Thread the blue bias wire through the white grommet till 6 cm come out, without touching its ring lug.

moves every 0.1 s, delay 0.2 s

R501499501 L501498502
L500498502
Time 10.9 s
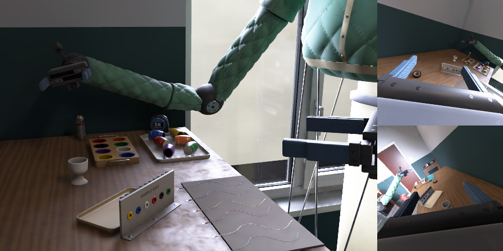C515 R414545542510507401403523492110e520576645 L535536384412507546546499589110e662580446

L498499502499500500500
R500498502 L495500503
L492501505498499499500
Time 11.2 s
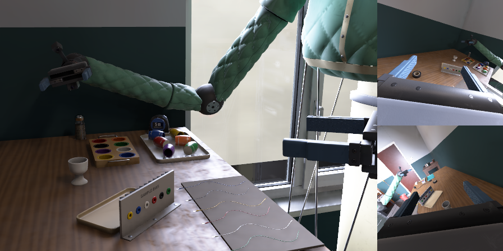C515 R414545542510507401403523492110e520576645 L535536384412507546546499589110e662580446

L488502507497499499500
L485503509496499499500e495497495
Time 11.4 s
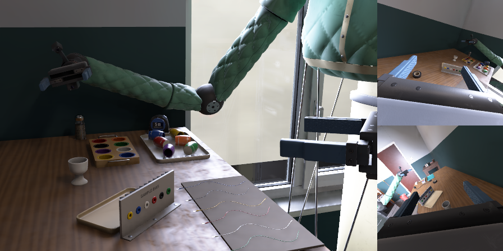C515 R414545542510507401403523492110e520576645 L534536385412508546546500589110e661580446

L481506511495499498500e495497494
L479506511494499498500e493497494
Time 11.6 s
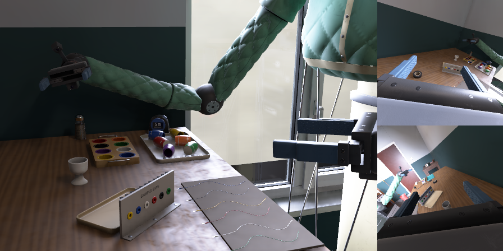C515 R414545542510507401403523492110e520576645 L531537386411509545546502589110e661580446

L476508514493499498500e491498495
L473509516491498498500e491497495
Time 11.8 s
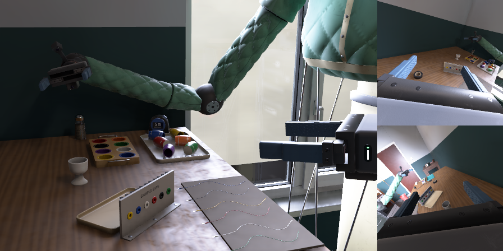C515 R414545542510507401403523492110e520576645 L527539388411513544545504589110e660579445

L471511519490498498500e491497495
L469511521489498498500e489497495
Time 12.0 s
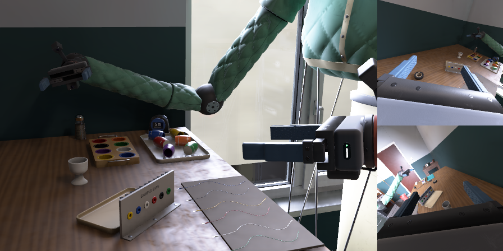C515 R414545542510507401403523492110e520576645 L521541391411516543545508589110e659579444

L468512523488499499500e489497494
L467512525487499499500e488496493
